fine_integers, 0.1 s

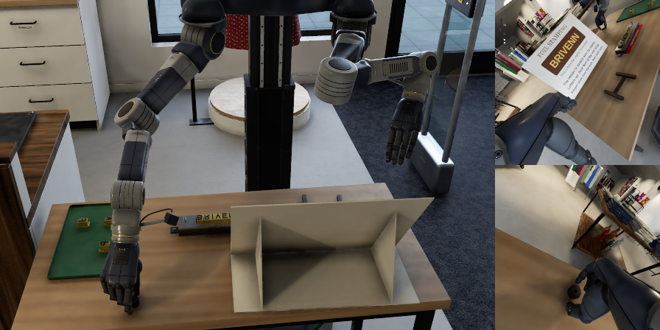R 679 -394 17, 0 1 -100, 99 -17 0, 24, tips 15 20 125, 15 74 125, 6 43 74, -10 40 66, -22 39 59. L 318 300 163, 0 0 -100, -86 50 0, 96, tips 15 12 123, 21 -106 124, 4 -106 125, -13 -107 122, -28 -104 102. Base. Camera 1561 -200 927, -84 6 -54, 8 100 -1
67867,-39437,1660,-23956,-20259,-47,2397,1501,1962,12459,1504,7414,12515,639,4304,7406,-1012,4001,6616,-2171,3930,5944,31812,30033,16255,-15675,27220,-21,9600,1509,1203,12308,2108,-10570,12422,400,-10623,12529,-1251,-10689,12155,-2812,-10439,10221,0,0,0

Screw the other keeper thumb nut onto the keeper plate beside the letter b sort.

67867,-39431,1657,-23955,-20261,-48,1598,1501,2552,12459,1504,7068,12515,657,4320,7330,-1013,4000,6627,-2146,3942,5920,31821,30045,16248,-15676,27224,-32,9600,1510,1201,12308,2107,-10567,12423,400,-10621,12530,-1251,-10690,12154,-2812,-10439,10221,-3,-3,0
